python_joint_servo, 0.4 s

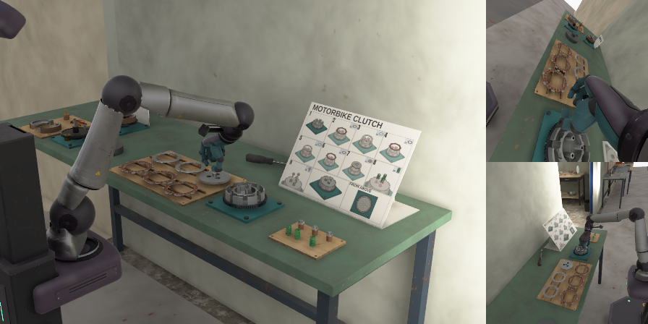R joints 43 26 27 84 30 82 -102, 498 -56 116, -2 8 -100, 19 98 8, 13, tips 17 27 106, 17 67 107, 6 43 74, -10 40 66, -21 39 59. Torso joints 540. Base. Camera -635 -1314 787, 66 66 -36, 70 -71 0
arm.servo_j([0.747, 0.445, 0.471, 1.467, 0.523, 1.423, -1.786])
arm.gripper.move(0.013)
arm.move_thumb(0.017, 0.027, 0.106)
arm.move_index(0.017, 0.067, 0.107)
arm.move_middle(0.006, 0.043, 0.074)
arm.move_ring(-0.010, 0.040, 0.066)
arm.move_little(-0.021, 0.039, 0.059)
torso.move(0.540)
base.move(0.000, 0.000, 0.000)

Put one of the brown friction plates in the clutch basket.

arm.servo_j([0.629, 0.477, 0.508, 1.533, 0.430, 1.304, -1.846])
arm.move_index(0.017, 0.067, 0.108)
arm.move_ring(-0.010, 0.040, 0.067)
arm.move_little(-0.021, 0.040, 0.059)
